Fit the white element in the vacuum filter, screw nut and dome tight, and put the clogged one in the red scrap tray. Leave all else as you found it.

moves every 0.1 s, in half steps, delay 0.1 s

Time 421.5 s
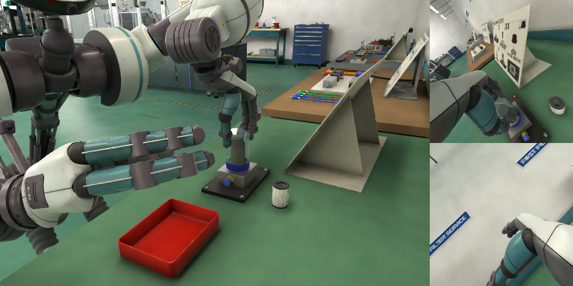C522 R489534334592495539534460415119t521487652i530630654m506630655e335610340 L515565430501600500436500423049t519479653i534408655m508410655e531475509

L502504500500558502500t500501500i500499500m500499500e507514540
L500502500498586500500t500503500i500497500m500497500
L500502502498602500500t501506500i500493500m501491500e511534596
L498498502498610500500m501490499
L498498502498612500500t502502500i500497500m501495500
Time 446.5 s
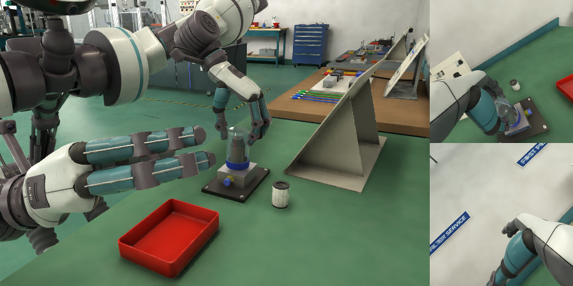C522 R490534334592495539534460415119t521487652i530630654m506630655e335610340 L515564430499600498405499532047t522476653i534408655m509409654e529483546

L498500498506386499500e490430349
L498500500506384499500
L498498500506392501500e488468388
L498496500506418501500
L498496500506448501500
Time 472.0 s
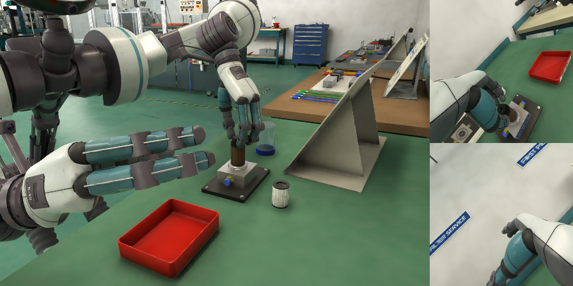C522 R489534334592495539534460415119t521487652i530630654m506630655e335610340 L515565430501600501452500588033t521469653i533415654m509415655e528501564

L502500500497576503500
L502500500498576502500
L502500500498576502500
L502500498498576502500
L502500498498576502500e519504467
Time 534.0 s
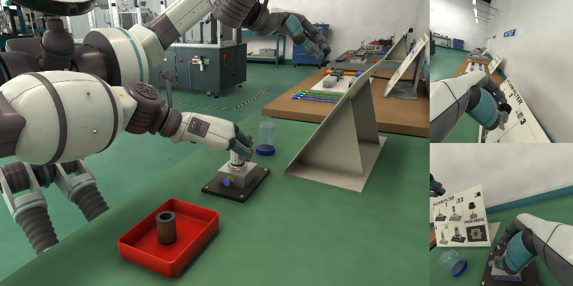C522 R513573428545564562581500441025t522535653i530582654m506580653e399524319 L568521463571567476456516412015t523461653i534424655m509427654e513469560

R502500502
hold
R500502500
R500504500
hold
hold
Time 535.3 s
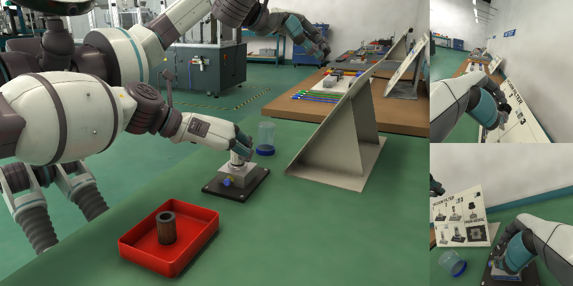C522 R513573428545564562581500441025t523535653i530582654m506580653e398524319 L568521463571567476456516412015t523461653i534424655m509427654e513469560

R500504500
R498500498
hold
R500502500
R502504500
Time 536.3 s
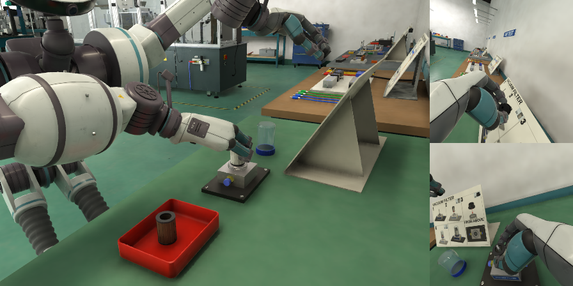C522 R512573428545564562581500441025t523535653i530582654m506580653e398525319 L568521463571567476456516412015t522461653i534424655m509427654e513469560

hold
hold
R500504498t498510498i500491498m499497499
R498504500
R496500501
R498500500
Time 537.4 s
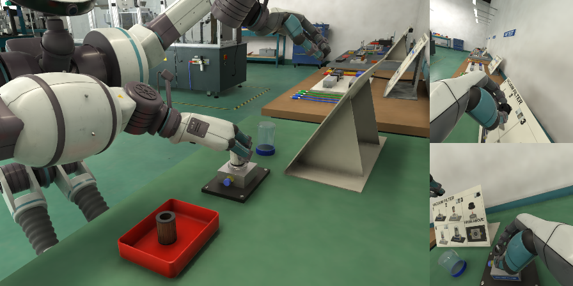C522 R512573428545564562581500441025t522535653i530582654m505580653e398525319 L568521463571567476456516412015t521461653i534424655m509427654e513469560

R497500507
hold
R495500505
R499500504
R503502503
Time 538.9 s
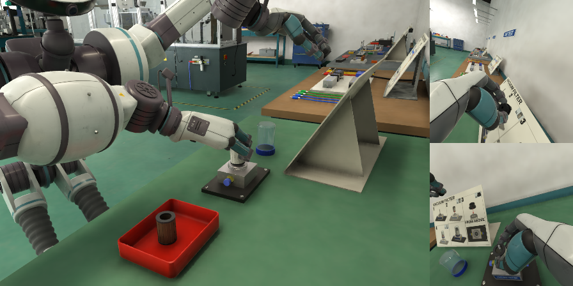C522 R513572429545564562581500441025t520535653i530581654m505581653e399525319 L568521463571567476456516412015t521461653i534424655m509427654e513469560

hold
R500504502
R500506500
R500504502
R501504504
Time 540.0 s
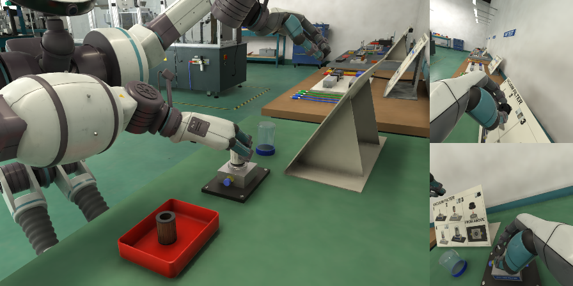C522 R513573428545564562581500441025t522535653i530581655m505580653e399526319 L568521463571567476456516412015t521461653i534424655m509427654e513469560

R503502503
R505500503
R503500503
R502498502
R502500500
hold
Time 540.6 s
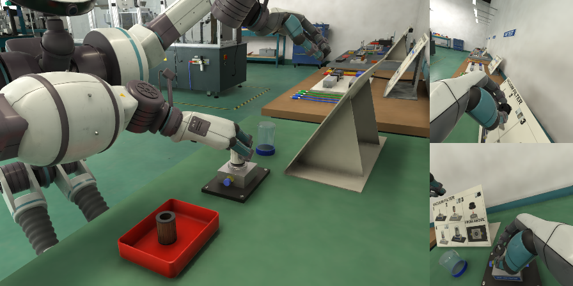C522 R513572429545564562581500441025t521535653i530581655m505580653e399526319 L568521463571567476456516412015t521461653i534424655m509427654e513469560

R502504500
Lt504486496
R500506500
hold
R502502502
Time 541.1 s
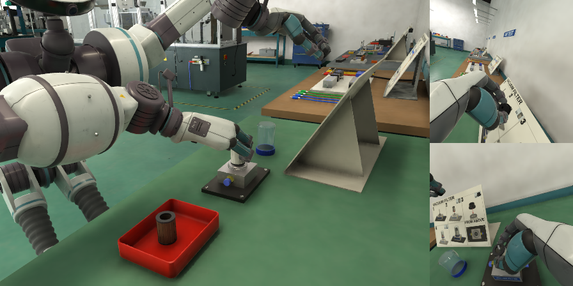C522 R513573428545564562581500441025t522535653i530581655m505580653e399526319 L568521463571566476456516412015t522461653i534424655m509427654e513469560

R502500500
hold
R500502500
R500504500
hold
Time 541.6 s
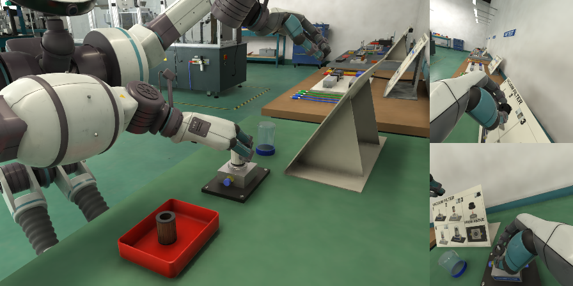C522 R513573428545564562581500441025t522535653i530581655m505580653e399526319 L568521463571567476456516412015t522461653i534424655m509427654e513469560

hold
R502504502
R502502500
R500500500
R500502500
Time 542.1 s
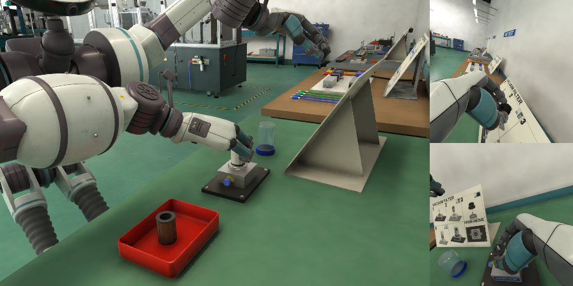C522 R513573428545564562581500441025t522535653i530581655m505580653e398527319 L568521463571567476456516412015t522461653i534424655m509427654e513469560

R500504500
hold
R500506500
hold
Rt498511497i499491498m501498499
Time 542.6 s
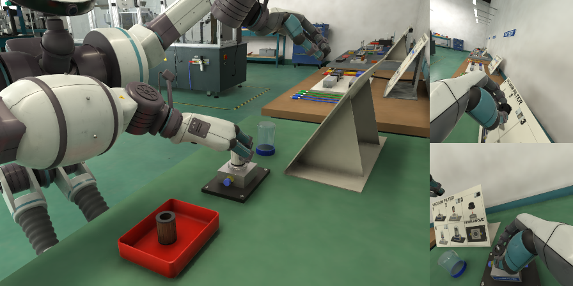C522 R513573428545564562581500441025t523535653i531581655m505580653e398527319 L568521463571566476456516412015t522461653i534424655m509427654e513469560

R500504502500500502500
R500502502502500502500
hold
R500504500502498502500
R500502500
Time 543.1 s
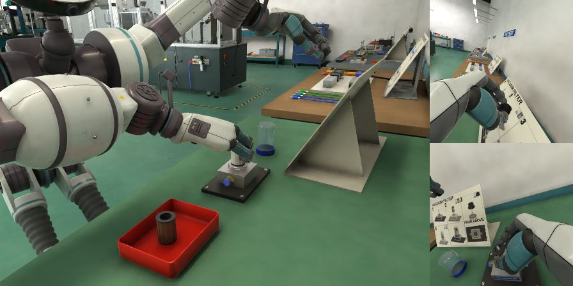C522 R513573428545564563581501441025t522536653i530582655m506580653e398527319 L568521463571567476456516412015t522461653i534424655m509427654e513469560

R502500502500500500500
hold
R500498500
R498498498
hold
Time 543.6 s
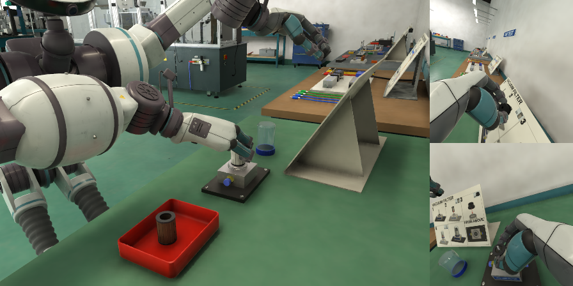C522 R513573428545564563581502441025t521535653i530581655m506580653e398527319 L568521463571567476456516412015t522461653i534424655m509427654e513469560

R500498500
R500498502
R500500502
hold
R500504500t502510497
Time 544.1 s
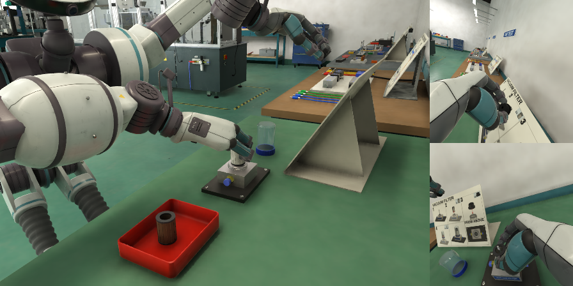C522 R513573428545564563581502441025t520535653i530581655m506581653e398527319 L568521463571567476456516412015t522461653i534424655m509427654e513469560

hold
R500506500
hold
R498502500
hold
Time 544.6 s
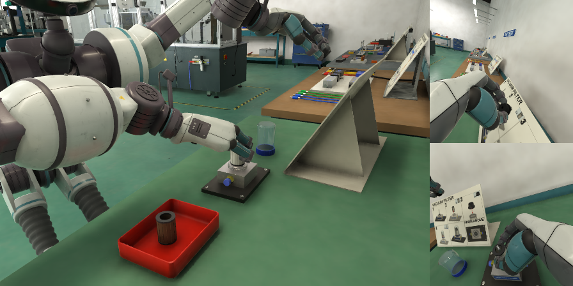C522 R513573428545563563581502441025t522535652i530581655m506580653e398528319 L568521463571567476456516412015t522461653i534424655m509427654e513469560

R500500502
hold
R498500502
R498502500
hold
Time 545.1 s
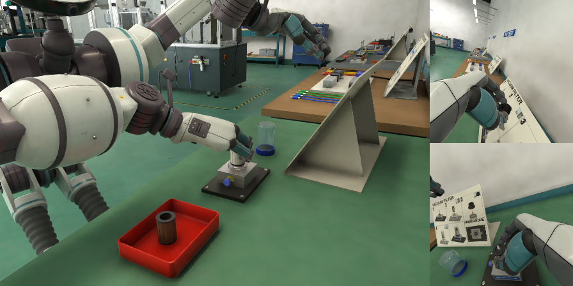C522 R513573428545564563581502441025t521535652i530581655m506580653e398528319 L568521463571567476456516412015t522461653i534424655m509427654e513469560

R500504500
hold
R503502503
R503500503
R502500502
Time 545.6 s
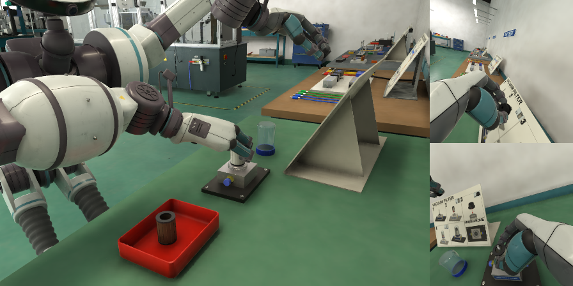C522 R513573428545563563581502441025t521535652i530581655m506580653e398528319 L568521463571567476456516412015t522461653i534424655m509427654e513469560

R504498499
hold
R504500499
R502504500
hold
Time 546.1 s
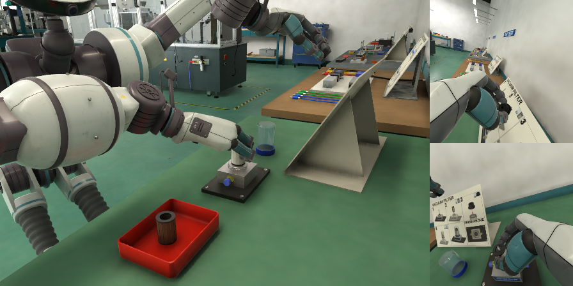C522 R513573428544564563581502441025t521535652i530581655m506580653e398528319 L568521463571567476456516412015t522461653i534424655m509427654e513469560

R500506500
hold
R502506502
R502506502
R500506500
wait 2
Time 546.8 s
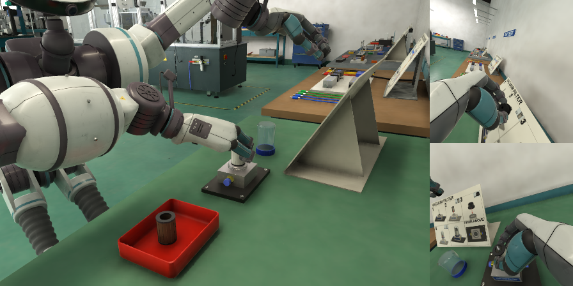C522 R513573428545563563581502441025t522535652i530581655m506580653e398528319 L568521463571566476456516412015t522461653i534424655m509427654e513469560

hold
R500500500
hold
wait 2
R500500500t501510498i499490497m500499500
hold
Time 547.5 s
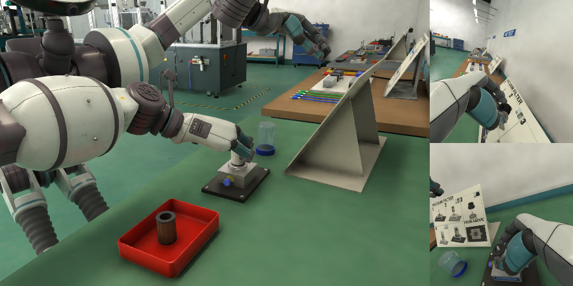C522 R513573428545563563581502441025t522535652i530581655m506580653e398528319 L568521463571567476456516412015t522461653i534424655m509427654e513469560

hold
hold
Rt501508499i500493498
Rt500503500i500498500
Rt500499500i500501500m500501500
hold
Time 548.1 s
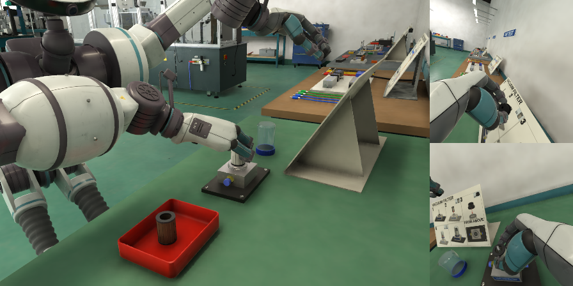C522 R513573428545564563581502441026t522534653i529581655m506580653e398528319 L568521463571567476456516412015t522461653i534424655m509427654e513469560

Rm500501500
Rt500499500i500501500m500502500
Rt500497500i500503500m500504500
Rt500492500i500509500m500508501
Rt500490500i500511500m500511501
Rt500490500i500510500m500511501
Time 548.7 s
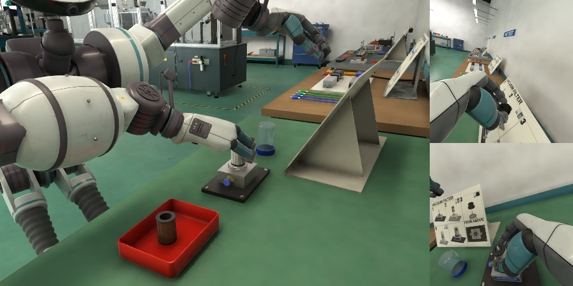C522 R513573428545564563581502441040t521528653i529589655m506587654e398528319 L568521463571567476456516412015t522461653i534424655m509427654e513469560

Ri500505500
hold
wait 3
R500502500
R500506502
hold
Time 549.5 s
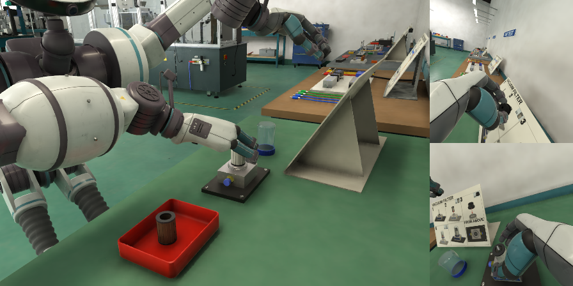C522 R513573428545564563581502441056t521520653i529596655m506596654e398528319 L568521463571567476456516412015t522461653i534424655m509427654e513469560

R500498498t500499500i500502499m500502500 L498502498500500502500
R494480489t500495500i500505499m500505500 L481510488504502507500
R483460477t500493500i500507500m500507500 L460520476508502517500
R473436463e446442489 L438528460512504526500
R465422452t500499500i500500501m500501500e428428487 L424536451514506534500
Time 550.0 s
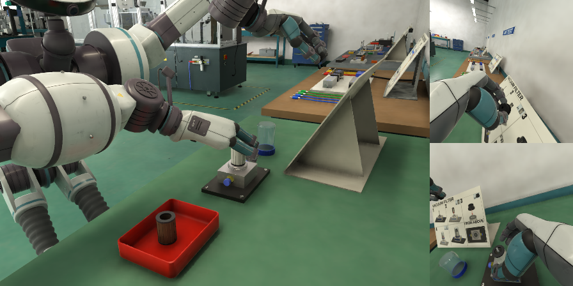C522 R512570426545564563581502441065t521515653i530601654m506601654e395526318 L564523461567571477454515413015t522461653i534424655m509427654e513467558

R454422449500496500500t500498500i500502500m500502500 L419542446514506536500
R440434448498492500500t500495500i500505500m500505500 L419544448514506538500
R425454447496486501500t500491500i500509499m500509500e372454487 L419544446516506537500
R413472449497482503500t500489500i500510500m500510500e366460494 L419544446517508539500
R409482448497480503500t500489500i500511500m500511500e359468500 L419544446515508540500
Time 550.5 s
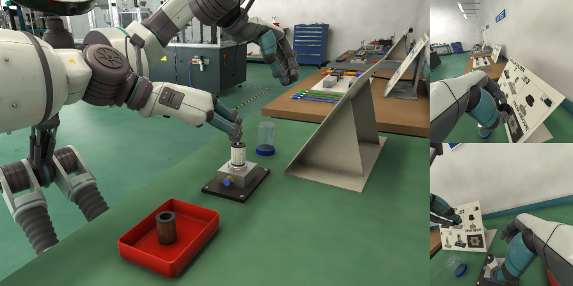C522 R499553414542564564584501445079t521509653i530608655m506608654e370512314 L543535448542589485446511417015t522461653i534424655m509427654e514458540

R407482449496480501500t500489500i500510500m500511500 L419544446515506540500
R409484450494480501500t500489500i500508500m500511500 L421546446514506538500
R409486450495480503500t501490499i500506500m500510500e370524512 L423548447514506538500e515502417
R409486450495480503500t501493499i500505500m500508500e376542515 L437560456511506532500e521516426
R414488453497482503500i500506499e385544519 L454570469509504523500e525522435
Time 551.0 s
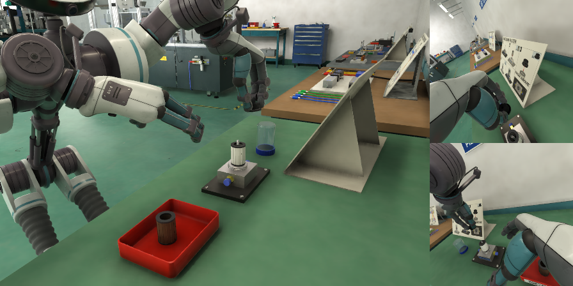C522 R475549401530567567591500460114t521490653i530624655m506626654e335509315 L521547435511599496439503421015t522461653i534424655m509427654e516455518

R431488464497484503500 L474568483505502513500e521522455
R452492476498488502500 L490554494e517520474
R475498489 L500532500
R493500495
hold
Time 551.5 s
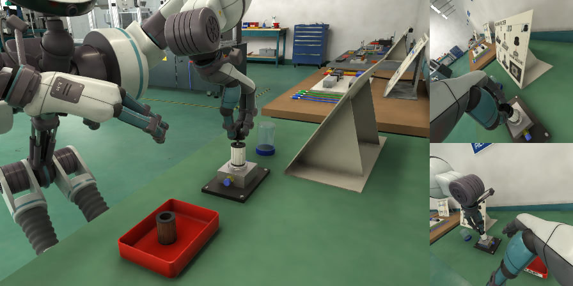C522 R459546393522569569595500470119t522486652i530630654m506630654e315518319 L514561430500600500437500422015t522461653i534424655m509427654e521460507

hold
hold
hold
L500502502
L500506502
L498510502
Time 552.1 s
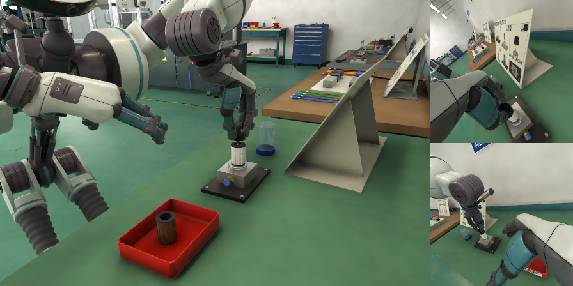C522 R458546393521569569595500470119t522486652i530630654m506630654e315518319 L514562431500600500437500422015t522461653i534424655m509427654e521460507

L498510500
L498510500
L500512500
L500512502
L500512502
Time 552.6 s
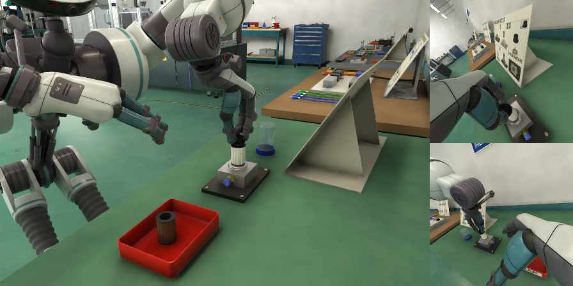C522 R458546393521569569595500470119t522486652i530630654m506630654e315518319 L514564431500600500437500422015t522461653i534424655m509428653e521460507

L500500500
hold
hold
hold
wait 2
L502502500498516500500
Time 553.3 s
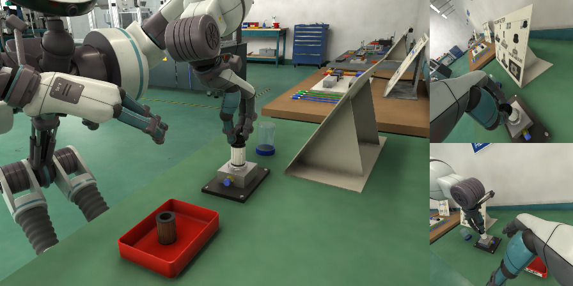C522 R458546393521569569595500470119t522486652i530630654m506630654e315518319 L514564431500600500437500422015t522461653i534424655m509428653e521460506

L502502500498536500500t503487496i498510497
L502502500498568500500t503488497m500499501e510514553
L502502500498596500500i498509498
L502502498498610500500t502489497
L502502498496614501500e521560635
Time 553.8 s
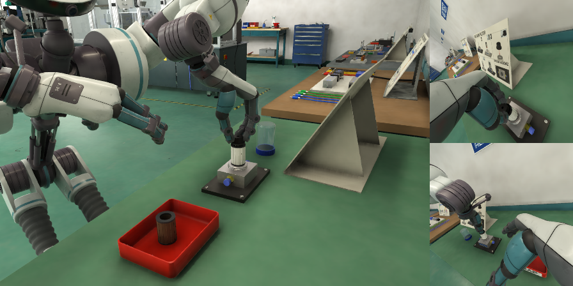C522 R458546393521569569595500470119t522486652i530630654m506630654e315518319 L515564431500600500410500455015t522461653i534424655m509428653e522462516

L502502498496612501500t502491497i499509497
L502502498496608501500t502493498i499508497
L499502496496600501500
L497502497496596501500t503491498i499508498
L497502497496590501500t503489497i499509497
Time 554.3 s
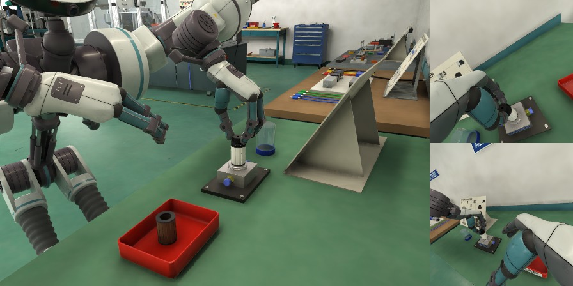C522 R459546393521569569595500470119t522486652i530630654m506630654e315518319 L515564431500600501412500547015t521462653i533424655m509428654e526480549

L497502497497584503500m500501500
L497500497497580503500
L495500497497578503500
L495500497497574503500
L495500497498572502500t505488497i498509497
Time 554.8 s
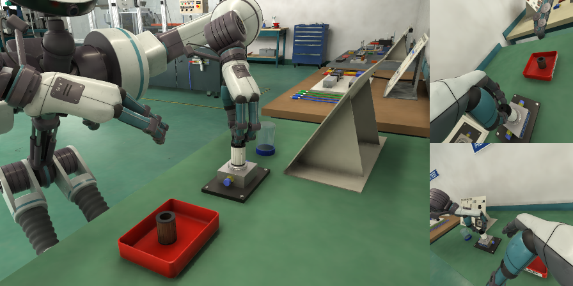C522 R459546393521569569595500470119t522486652i530630654m506630654e315518319 L516564430501600501466500594015t520461653i534424654m509428654e525499568

L496500499498572502500
L496500499498572502500
L496498499498572502500t505487497
L496498499500574502500
L498500498500582502500e531504444
